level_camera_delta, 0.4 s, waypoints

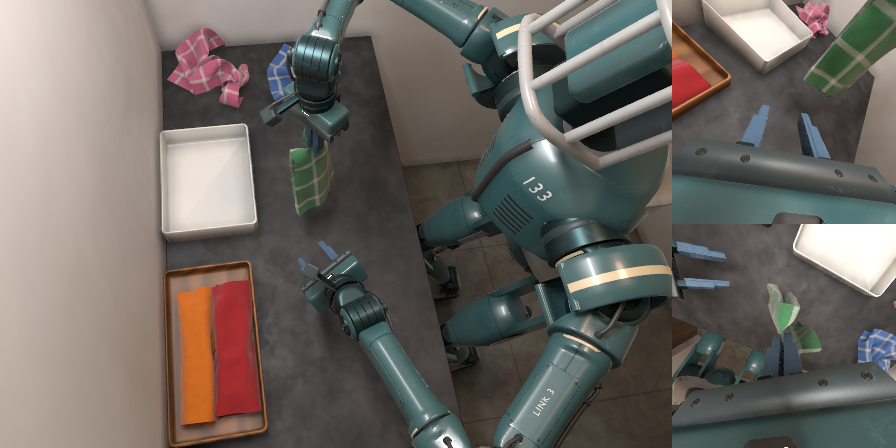R 11 807 531, 2 100 -5, -73 5 68, 3. L 14 947 365, -38 58 72, 77 -24 60, 41. Camera 1063, 5 91 42, 100 -6 0

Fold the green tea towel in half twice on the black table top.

R495490506502468502497 L506496518508503510500
